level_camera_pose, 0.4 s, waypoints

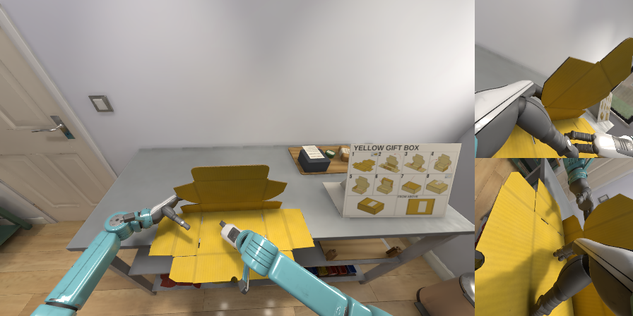R -3 588 258, 19 93 32, -80 -4 60, 96, tips 14 -14 122, 23 105 125, 4 106 126. L -154 500 313, 97 19 -18, -18 0 -98, 96, tips 15 12 123, 22 -101 126, 4 -105 126. Base. Camera 602, 0 64 77, 100 0 0
R499647314519593532420496560096t500500500i500500500m500500500 L462625328597519482482500402096t500500500i500500500m500500500 B500500500

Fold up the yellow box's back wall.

R500648314520593532420497560096t502502501i499501500m500501500 L455628347597524501503493400096i499495499m500499500
